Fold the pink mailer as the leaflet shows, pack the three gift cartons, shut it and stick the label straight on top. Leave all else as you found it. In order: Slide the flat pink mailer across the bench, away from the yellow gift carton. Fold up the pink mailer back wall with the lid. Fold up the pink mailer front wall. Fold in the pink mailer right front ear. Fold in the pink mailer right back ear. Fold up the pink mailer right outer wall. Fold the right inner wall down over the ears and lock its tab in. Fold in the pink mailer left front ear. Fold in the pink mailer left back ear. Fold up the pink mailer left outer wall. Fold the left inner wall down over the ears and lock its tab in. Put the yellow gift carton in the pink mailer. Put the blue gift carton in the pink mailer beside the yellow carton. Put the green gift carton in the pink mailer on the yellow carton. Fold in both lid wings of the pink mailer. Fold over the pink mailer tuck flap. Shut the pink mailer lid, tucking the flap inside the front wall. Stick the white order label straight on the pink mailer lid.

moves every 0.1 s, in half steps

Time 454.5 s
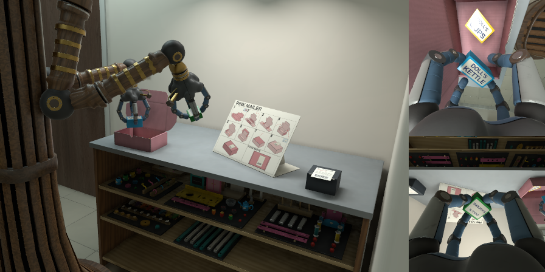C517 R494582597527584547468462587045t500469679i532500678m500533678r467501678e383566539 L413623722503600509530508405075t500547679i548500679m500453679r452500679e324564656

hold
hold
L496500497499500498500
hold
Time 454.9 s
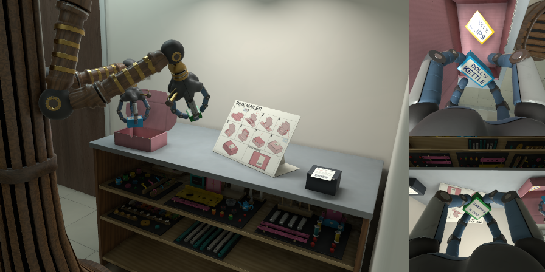C517 R493582596527584547468462587045t500469679i532500678m500533679r467501678e383565539 L412623721505599509530507405075t500547679i548500679m500453679r452500679e324564656

hold
hold
hold
hold
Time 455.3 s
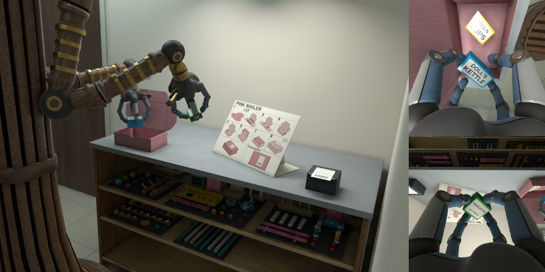C517 R494582597527584547468462587045t500469679i532500678m500533679r467501678e383566539 L413623721505599509530507405075t500547679i548500679m500453679r452500679e324564656

L497526499491500505500
L499554503482500510500
L499564503488500507500
L500562500494500501500
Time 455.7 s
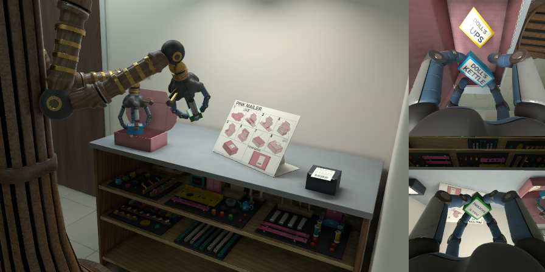C517 R494582597527584547468462587045t500469679i532500678m500533678r467501678e383566539 L413635721500600500530500405075t500547679i548500679m500453679r452500679e328561661

L498558496
L496552497
L495540498
L496524500
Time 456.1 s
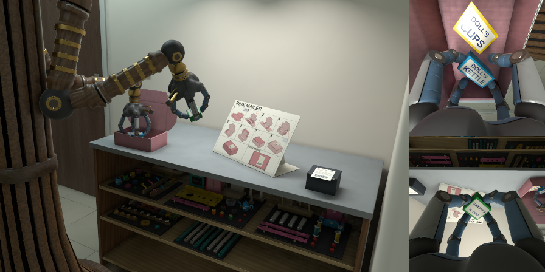C517 R493582597527584547468462587045t500469679i532500678m500533678r467501678e383566539 L413646721500600499530499405075t500547679i548500679m500453679r452500679e329560661

L497512499
hold
hold
Lt500503500i463501483m500497500r538500482
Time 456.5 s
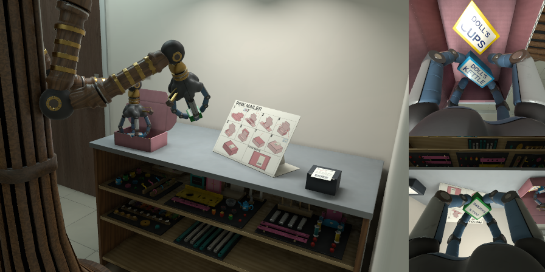C517 R493582597527584547468462587045t500469679i532500678m500533678r467501678e383566539 L413647721500600500530499405075t500547679i548500678m500453679r452500679e329560661

Lt500509500i469501485m500491500r532500484
Lt500511500i473501487m500489500r528500486
Li476501488r526500487
Li478500490r524500488
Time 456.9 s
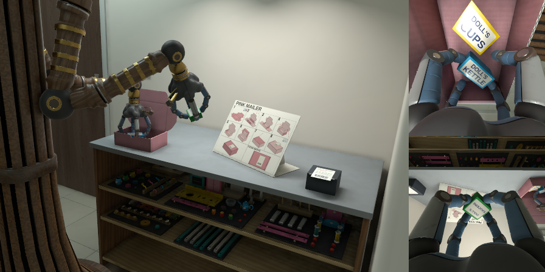C517 R494582597527584547468462587045t500469679i532500678m500533678r467501678e383566539 L413647721500600499530499405096t500558679i548500677m500442679r452500677e329561661

Li479500491r522500490
Li481500492r520500491
Li482500494r518500493
Li484500495r517500494
Li485500496r515500496
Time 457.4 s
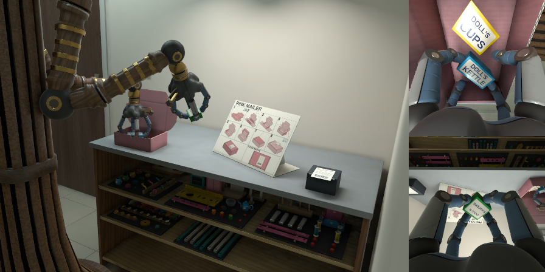C517 R494582597527584547468462587045t500469679i532500678m500533678r467501678e383566539 L413647721500600500530499405098t500559679i549500676m500441679r452500675e329561661

Li487500497r513500497
Li489500497r511500498
Li490500498r510500498
Li492500498r508500498
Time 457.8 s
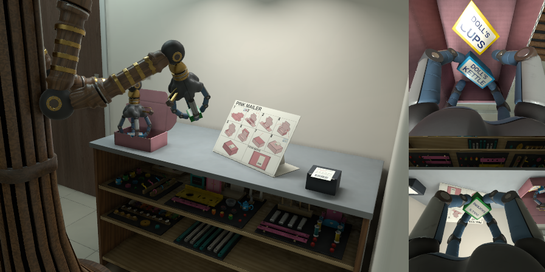C517 R494582597527584547468462587045t500469679i532500678m500533678r467501678e383566539 L413647721500600500530499405098t500559679i550500677m500441679r451500677e329560661

Li494500499r506500499
Rt499509496m498488495r512499495 L497498499i495500499r505500499
L495498498i497500500r503500500
Li499500500r502500500
L497498499i500500501r500500501
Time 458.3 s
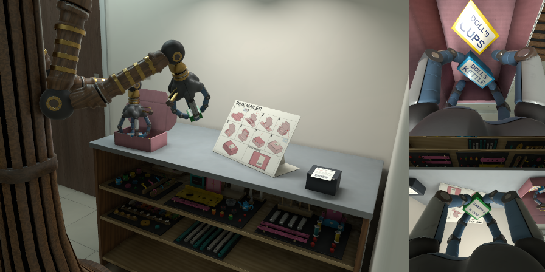C517 R494582597527584547468462587045t500469679i532500678m500533678r467500678e383566539 L412647721500600500530499405098t500559679i551500677m500441679r449500677e328561661

Li501500501r499500501
Li503500501r497500501
R483508523498500501500 L497486499i504500501r497500500
R461524567493500504500 L497464499i506500501r495500500
